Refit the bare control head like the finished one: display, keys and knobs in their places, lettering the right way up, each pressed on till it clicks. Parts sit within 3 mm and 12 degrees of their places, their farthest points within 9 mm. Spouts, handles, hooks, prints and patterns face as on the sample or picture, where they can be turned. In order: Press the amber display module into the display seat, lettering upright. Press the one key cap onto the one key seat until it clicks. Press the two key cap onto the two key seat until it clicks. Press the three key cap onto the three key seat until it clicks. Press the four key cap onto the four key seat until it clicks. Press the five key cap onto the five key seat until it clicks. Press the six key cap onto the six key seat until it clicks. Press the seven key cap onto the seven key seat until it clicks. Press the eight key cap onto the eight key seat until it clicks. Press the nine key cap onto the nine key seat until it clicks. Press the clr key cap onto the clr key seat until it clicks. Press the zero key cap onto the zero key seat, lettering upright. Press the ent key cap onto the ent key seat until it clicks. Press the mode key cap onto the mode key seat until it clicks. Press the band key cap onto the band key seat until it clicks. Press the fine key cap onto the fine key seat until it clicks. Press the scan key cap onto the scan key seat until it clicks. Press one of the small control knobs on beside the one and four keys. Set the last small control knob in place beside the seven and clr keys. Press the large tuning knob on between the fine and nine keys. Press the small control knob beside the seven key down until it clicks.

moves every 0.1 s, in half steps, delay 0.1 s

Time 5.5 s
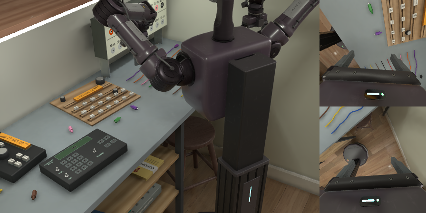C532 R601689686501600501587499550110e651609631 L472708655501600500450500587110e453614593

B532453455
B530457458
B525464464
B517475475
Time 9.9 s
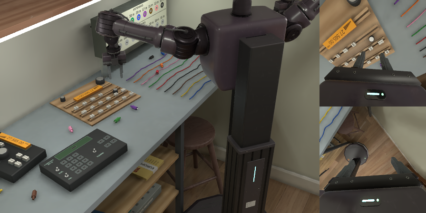C532 R643681709500600500595500532110e677600642 L433734684500600499599500512044e444638616

L392526498501572502500e508530544
L402518501500570500500e514528559
L422508504500560500500
L442502505503548501500
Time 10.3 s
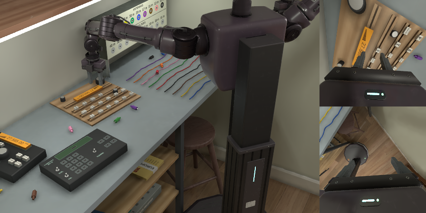C532 R642681709500600500595500532110e677599642 L408741684500600499591499459044e446645625

L465496505503532501500
L484494502501516502500
L494496500
L501498497500502500500
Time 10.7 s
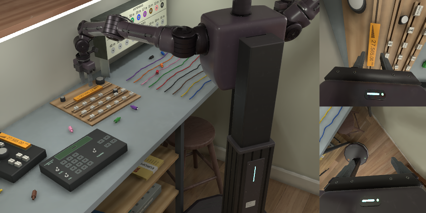C532 R643681709500600500595500532110e677599642 L399741685500600500578500437044e449648633

hold
hold
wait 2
L504498499
L506498498
